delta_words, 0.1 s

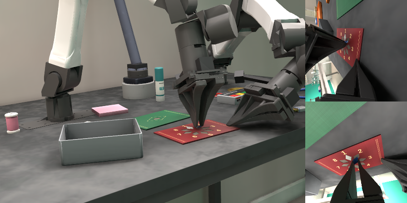R 84 218 802, 13 92 -37, 94 0 34, 11. L 156 226 809, -75 57 -33, 53 82 22, 0. Camera 236, -1 21 98, 100 5 0

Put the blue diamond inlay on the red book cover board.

R right 1 away 1 tipnear 1 close 10 L right 0
